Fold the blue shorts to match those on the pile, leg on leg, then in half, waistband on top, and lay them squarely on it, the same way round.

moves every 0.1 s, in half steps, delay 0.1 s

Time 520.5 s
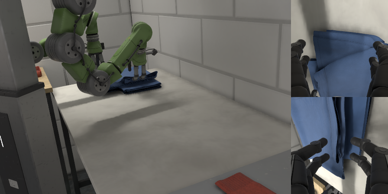C520 R483591600479582553529557423044t518470646i518530647m482530647r482470647e448574517 L436586609500600500464500593126t519574647i518426647m482426647r482574647e374548570

R493520511
R492520512
R494520513
R494518513
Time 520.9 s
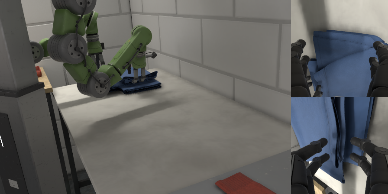C520 R482595603479582553529557423044t518470646i518530647m482530647r482470647e448577518 L436586609500600500464500593126t519574647i518426647m482426647r482574647e374548570

R493514511
R494510507
R497504503
R498500501
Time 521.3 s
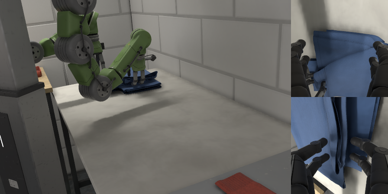C520 R481598604479582553529557423044t518470646i518530647m482530647r482470647e449580518 L436586609500600500464500593126t519574647i518426647m482426647r482574647e374548570

hold
R497500499t500503500i500497500m500497500r500503500
Rt500505500i500495500m500495500r500505500
Rt500505500i500495500m500495500r500505500
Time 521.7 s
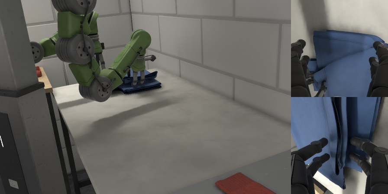C520 R481598605479582553529557423039t518472646i518527647m482527647r482472647e449580518 L436586609500600500464500593126t519574647i518426647m482426647r482574647e374548570

Rt500505500i500495500m500495500r500505500
Rt500505500i500495500m500495500r500505500
Rt500505500i500495500m500495500r500505500
Rt500505500i500495500m500495500r500505500
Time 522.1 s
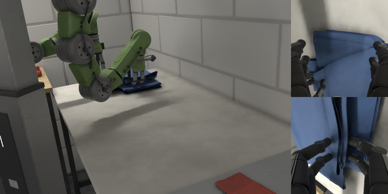C520 R481598605479582553529557423026t518479646i518521647m482521647r482478647e449580518 L436586609500600500464500593126t519574647i518426647m482426647r482574647e374548570

Rt500505500i500495500m500495500r500505500
Rt500505500i500495500m500495500r500505500
Rt500505500i500495500m500495500r500505500
Rt500505500i500495500m500495500r500505500
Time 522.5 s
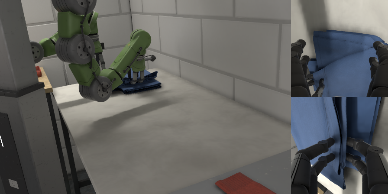C520 R481598605479582553529557423014t518485646i518516647m482516647r482484647e449580518 L436586609500600500464500593126t519574647i518426647m482426647r482574647e374548570

Rt500505500i500494500m500495500r500505500
Rt500505500i500494500m500495500r500505500
Rt500505500i500494500m500495500r500506500
Rt500505500i500494500m500495500r500506500
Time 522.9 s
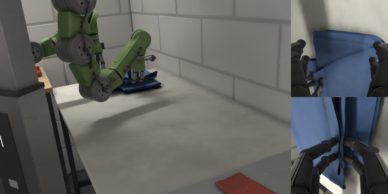C520 R481598605479582553529557423005t518490647i518510648m482510647r482489648e449580518 L436586609500600500464500593126t519574647i518426647m482426647r482574647e374548570

Rt500506499i500493499m500494500r500507499
Ri500491499m500493500r500508499
Rt500503498i500496498m500492498r500509498
Rt500509496i500487494m500489495r500512495
Rt500522490i500471484m500472484r500529484
Rt500531482i500458471m500459471r500542470
Rt500534478i500454465m500455466r500546465
Rr500545465
Rm500456466
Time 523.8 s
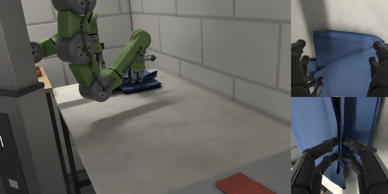C520 R481598605479582553529557423002t518492648i518509648m482508648r482491648e449580518 L436586609500600500464500593126t519574647i518426647m482426647r482574647e374548570

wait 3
R500500496
Re503518503
R502498493
R501494491
R502492489
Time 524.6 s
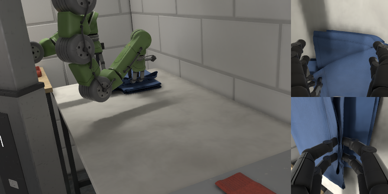C520 R481598604479582553529557423002t518492648i518509648m482508648r482491648e449580518 L436586609500600500464500593126t519574647i518426647m482426647r482574647e374548570

R502494489
R500494489
R500494489
R501494491
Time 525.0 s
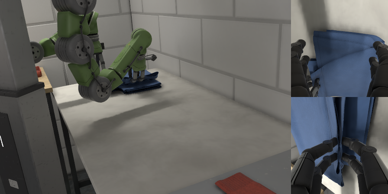C520 R482596601479582553529557423002t518492648i518509648m482508648r482491648e448580517 L436586609500600500464500593126t519574647i518426647m482426647r482574647e374548570

R502494493
Re505518507
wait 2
Re506518504
Re504518505
R497498499
hold
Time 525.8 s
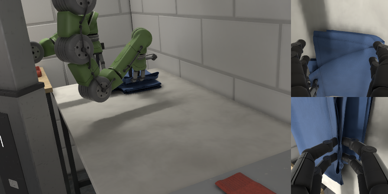C520 R482596601479582553529557423002t518492648i518509648m482508648r482491648e449580517 L436586609500600500464500593126t519574647i518426647m482426647r482574647e374548570

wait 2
R499498496
R500500494
R501502491
R501504491
R501504491
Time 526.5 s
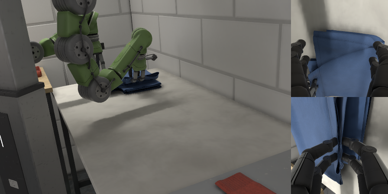C520 R482596600479582553529557423002t518492648i518509648m482508648r482491648e448580517 L436586609500600500464500593126t519574647i518426647m482426647r482574647e374548570

R501504491
R501506491
R499508492
R500510494
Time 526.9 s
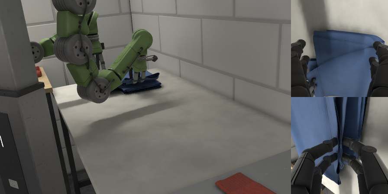C520 R483598599479582553529557423002t518492648i518509648m482508648r482491648e447580516 L436586609500600500464500593126t519574647i518426647m482426647r482574647e374548570

R500508494
R500508494
R499506496
R499502498
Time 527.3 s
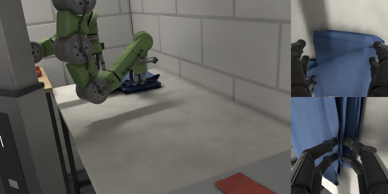C520 R483600598479582553529557423002t518492647i518509648m482508648r482491648e446581515 L436586609500600500464500593126t519574647i518426647m482426647r482574647e374548570

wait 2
Rt500532479i500456467m500458468r500543467
Rt500519488i500471481m500472482r500529481
Rt500497497i500498495m500499496r500502495
Rt500484499i500515499m500516499r500486499
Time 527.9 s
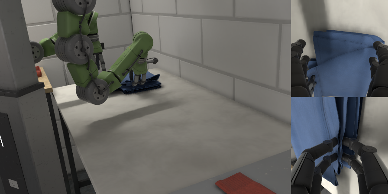C520 R483600598479582553529557423002t518491647i518509647m482508647r482490648e447581515 L436586609500600500464500593126t519574647i518426647m482426647r482574647e374548570

R499498498t500483500i500518500m500519500r500483499
Rt500486501i500517501m500518501r500483501
Rt500496500i500509500m500509500r500493500e503516503
Ri500506501m500506501r500499500
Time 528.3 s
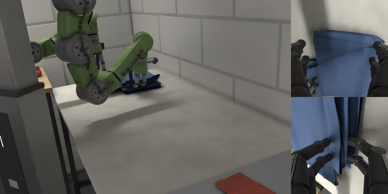C520 R483599598479582553529557423034t518473646i518523646m482524646r482474646e447581515 L436586609500600500464500593126t519574647i518426647m482426647r482574647e374548570

Rt500502500i500505501r500502500
hold
R499500498
Ri500505502m500502501
R499498498m500501501
Re503516503
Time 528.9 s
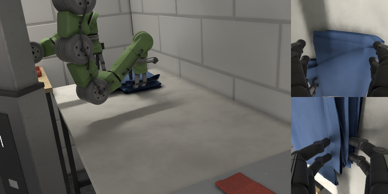C520 R483599597479582553529557423034t518475646i518525646m482528647r482475646e447581515 L436586609500600500464500593126t519574647i518426647m482426647r482574647e374548570

Rm500499500
R499500496m500498499
R499498496
hold
Ri500499500m500499500
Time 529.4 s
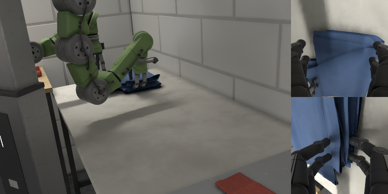C520 R483599597479582553529557423037t518475646i518528647m482526646r482475646e447581515 L436586609500600500464500593126t519574647i518426647m482426647r482574647e374548570

R499496498i500497499
R499494498
R500492496
R500490494497500499500i500499500
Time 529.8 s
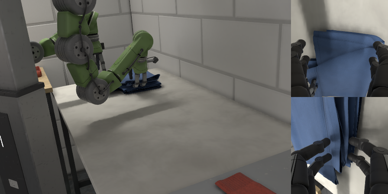C520 R484598597479582553529557423035t518475646i518526647m482525646r482475646e447581515 L436586609500600500464500593126t519574647i518426647m482426647r482574647e374548570

R501486491
R503482490495500498500
R507480489493500498500
R506478487492500496500
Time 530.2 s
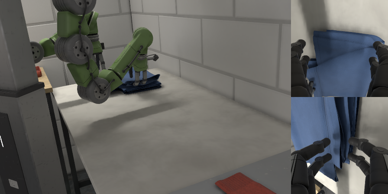C520 R484595595480584550530554421034t518475646i518525647m482525646r482475646e448580517 L436586609500600500464500593126t519574647i518426647m482426647r482574647e374548570

R506478487492500496500
R506480487492498496500
R507482491493498498500
R507478491493500498500
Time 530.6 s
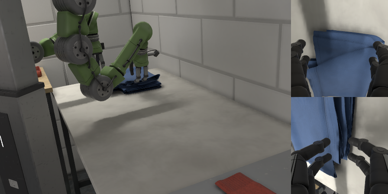C520 R486591592482587546531549419034t518475646i518525647m482525646r482475646e451578519 L436586609500600500464500593126t519574647i518426647m482426647r482574647e374548570

R509476490494500496500
R507476489494500496500
R507480491493500498500
R507482491493500498500
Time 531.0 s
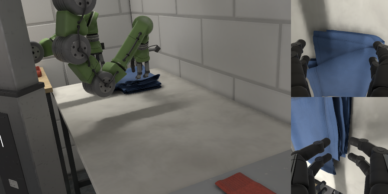C520 R488587590484589542532545417034t518475646i518525647m482525646r482475646e453575521 L436586609500600500464500593126t519574647i518426647m482426647r482574647e374548570

R506486493
R504488494497500499500
hold
R499496498
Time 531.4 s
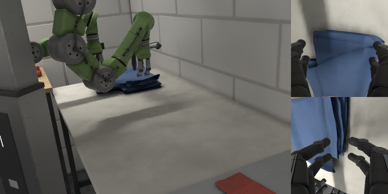C520 R490584589484590540532543416034t518475646i518525647m482525646r482475646e453571521 L436586609500600500464500593126t519574647i518426647m482426647r482574647e374548570

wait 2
R501498497t500496500i500503500m500503500r500497500
R505496496499500498500t500491500i500509500m500509500r500491500
R508496493t500486500i500514500m500514500r500486500
R510494492497500499500t500484500i500517500m500517500r500483500
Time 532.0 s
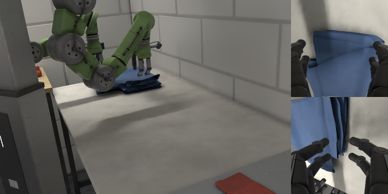C520 R490584589485591539533542416046t518469646i518531647m482531646r482470646e453570521 L436586609500600500464500593126t519574647i518426647m482426647r482574647e374548570

R514494491t500483500i500518500m500518500r500482500
R515492490t500483500i500518500m500518500r500482500
R515494490497500499500t500483500i500518500m500518500r500482500
R515494490t500484500i500518499m500518500r500482500
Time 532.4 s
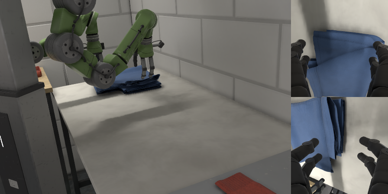C520 R494583587485591538533541415090t518447647i518553647m482553647r482448647e454567521 L436586609500600500464500593126t519574647i518426647m482426647r482574647e374548570

R517492489t500483500i500518499m500518500r500482500
R517492487497502499500t500490501m500513500r500487500
R515494490t500494500
R515494490497500499500t500497500m500501500
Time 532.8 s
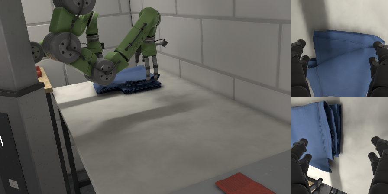C520 R497582585485592537533539414126t518428647i518573646m482574647r482426647e455564521 L436586609500600500464500593126t519574647i518426647m482426647r482574647e374548570

R514494491
R512494491499500498500
R508494493499500498500
R507496495
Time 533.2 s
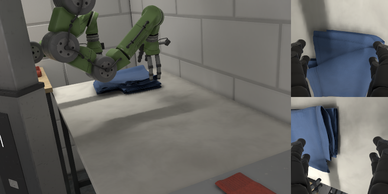C520 R500581584486592536533539414126t518425647i518574646m482574647r482426647e456562521 L436586609500600500464500593126t519574647i518426647m482426647r482574647e374548570

R503498497
hold
hold
hold
R497494499 L497496499
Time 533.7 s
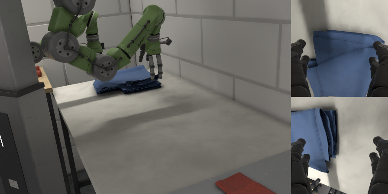C520 R501581583486592536533538414126t518425647i518574646m482574647r482426647e456561521 L436586609500600500464500593126t519574647i518426647m482426647r482574647e374548570

R497484499e492468495 L497486499e500488500
R497472499e494454496 L497472499e503474501
R497458499e497450499 L497458499e500458500
R497450499e500450500 L497450499e500448500
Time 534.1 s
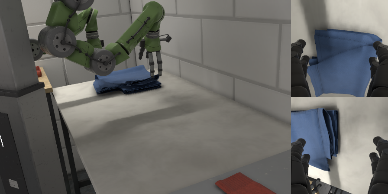C520 R501574583486592536533538414126t518425647i518574646m482574647r482426647e455554521 L436579609500600500464500593126t519574647i518426647m482426647r482574647e374543570

R497438499e501442502 L497438499e501440502
R497438499e503442501 L497438499e503442501
R499444498e503448501 L497446499e501448502
R499448498e503450501 L499450498e503450501
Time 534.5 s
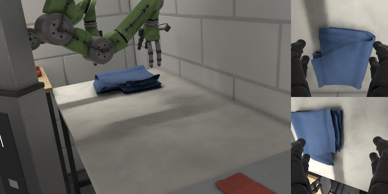C520 R501564583486592536533538414126t518425647i518574646m482574647r482426647e455542521 L436569609500600500464500593126t519574647i518426647m482426647r482574647e374532570

R499450498e501452502 L499450498e500452500
R497452499e501452502 L497452499e500452500
R497452499e501452502 L497452499e500452500
R497450499e501452502 L497452499e501452502
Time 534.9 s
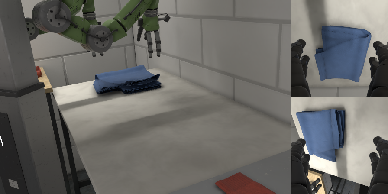C520 R501552583486592536533538414126t518425647i518574646m482574647r482426647e455532521 L436557609500600500464500593126t519574647i518426647m482426647r482574647e374522570

R497456499e500456500 L497456499e501458502
R497468499e497464499 L497468499e500466500
R497484499e497480499 L497482499e500480500
Re501494502
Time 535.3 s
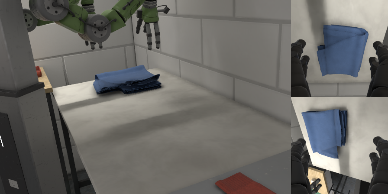C520 R501547583486592536533538414126t518425647i518574646m482574647r482426647e455525520 L436552609500600500464500593126t519574647i518426647m482426647r482574647e374515570

hold
L500498500
Re500498500 Le500498500
hold
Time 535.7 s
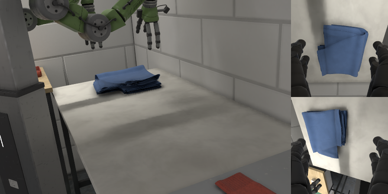C520 R501547583486592536533538414126t518425647i518574646m482574647r482426647e455525521 L436552609500600500464500593126t519574647i518426647m482426647r482574647e374515570

hold
hold
hold
hold
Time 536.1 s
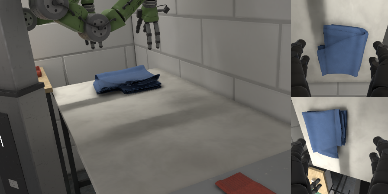C520 R501547583486592536533538414126t518425647i518574646m482574647r482426647e455525520 L436552609500600500464500593126t519574647i518426647m482426647r482574647e374514570

hold
hold
hold
hold
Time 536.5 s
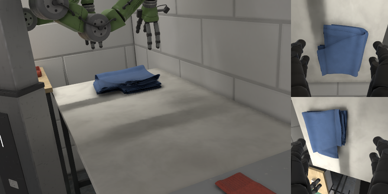C520 R501547583486592536533538414126t518425647i518574646m482574647r482426647e455525520 L436552609500600500464500593126t519574647i518426647m482426647r482574647e374514570

done
